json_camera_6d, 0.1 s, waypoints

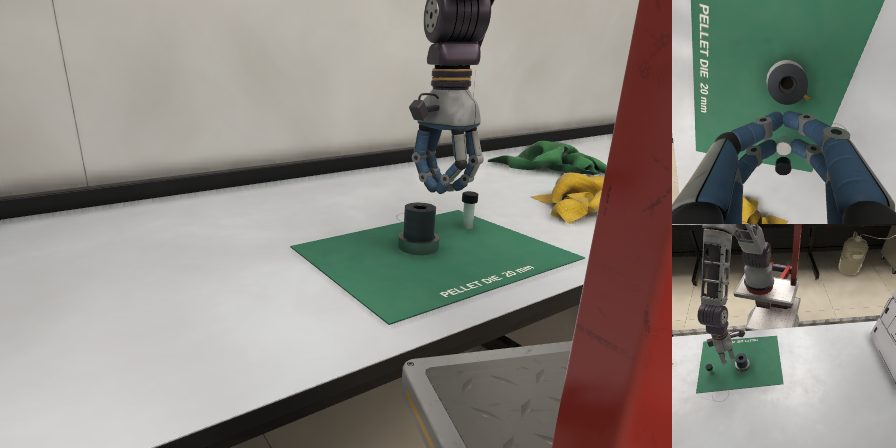R 177 -69 767, 0 94 34, -71 -24 67, 0, tips 18 -7 146, 18 6 146, -18 15 146, -18 -17 146. Base. Camera 298, 0 -94 -34
{"arm": {"position": [0.177, -0.069, 0.767], "rotation": [-0.708, 0.241, -0.663, -0.706, -0.239, 0.667], "gripper": 0.000, "thumb": [0.018, -0.007, 0.146], "index": [0.018, 0.006, 0.146], "middle": [-0.018, 0.015, 0.146], "ring": [-0.018, -0.017, 0.146]}, "base": [0.000, 0.000, 0.000]}

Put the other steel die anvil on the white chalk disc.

{"arm": {"position": [0.132, -0.069, 0.727], "rotation": [-0.703, 0.241, -0.669, -0.711, -0.235, 0.662], "gripper": 0.000, "thumb": [0.018, -0.005, 0.145], "index": [0.018, 0.002, 0.144], "middle": [-0.018, 0.010, 0.145], "ring": [-0.018, -0.012, 0.145]}, "base": [0.000, 0.000, 0.000]}
